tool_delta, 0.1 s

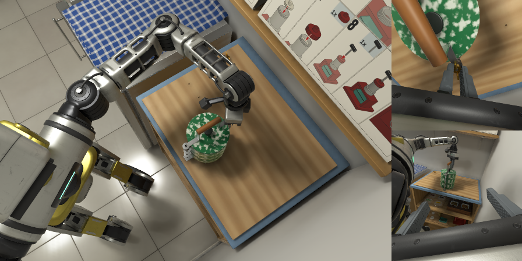R -361 742 -168, 72 14 68, 68 -37 -63, 110. L 106 869 339, 0 100 0, 7 0 100, 13. Base. Camera 1055, 0 95 32, 100 0 0

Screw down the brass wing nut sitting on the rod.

R500500500 L501500500500501557488 B500500500
